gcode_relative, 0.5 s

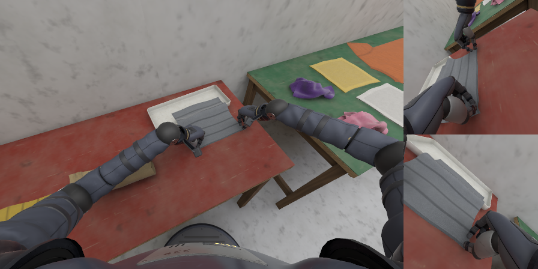R 601 -189 815, 2 1 -100, 87 50 3, 0, tips 15 36 124, 16 57 125, 6 44 74, -10 40 66, -21 39 60. L 488 20 814, 2 -2 -100, -76 64 -3, 0, tips 16 -42 122, 17 -53 124, 6 -44 69, -10 -40 61, -21 -40 55. Base. Head 0 54. Camera 122 0 1408, 58 0 -81, 0 -100 0

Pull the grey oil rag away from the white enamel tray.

T1 G91 G1 X-23.8 Y-10.2 Z1.2 A0.0 B0.0 C0.0 S3.7
T2 G91 G1 X-23.7 Y-9.5 Z-0.8
T2 M100 (thumb) 0.1 2.2 1.4
T2 M100 (index) -0.1 -1.2 0.7
T2 M100 (middle) 0.1 -0.3 -5.3
T2 M100 (ring) 0.1 -0.9 -3.1
T2 M100 (little) -0.7 -0.6 -2.5
